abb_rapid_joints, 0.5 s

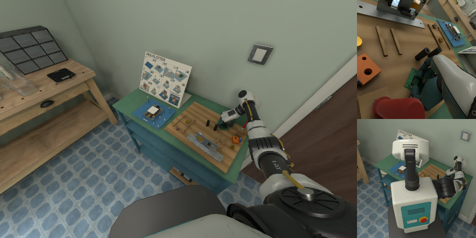R joints 36 36 55 66 -98 -94, 468 -441 8, 0 0 -100, 21 98 0, 10, tips 18 29 106, 18 64 107, 6 44 71, -10 40 63, -21 39 57. Torso joints 358. Base. Head -15 48. Camera 82 -26 655, 62 -17 -76, -26 -97 0
MoveAbsJ [36.2,36.2,54.8,65.9,-98.4,-93.6], vmax, fine, tool0;
g_MoveTo 9.8;
Set_thumb [17.7,29.1,105.7];
Set_index [18.0,64.2,107.0];
Set_middle [6.2,43.6,70.7];
Set_ring [-9.7,40.3,62.6];
Set_little [-20.8,39.2,56.6];
Set_torso [357.8];
Set_base [0.0,0.0,0.0];
Set_head [-14.9,48.0];

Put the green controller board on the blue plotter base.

MoveAbsJ [35.6,36.7,57.3,66.8,-99.1,-91.5], vmax, fine, tool0;
g_MoveTo 0.0;
Set_thumb [17.7,37.8,102.5];
Set_index [19.0,55.1,103.9];
Set_middle [6.2,43.6,65.2];
Set_ring [-9.6,40.8,57.5];
Set_little [-20.9,40.2,52.9];
Set_base [0.0,0.2,0.0];
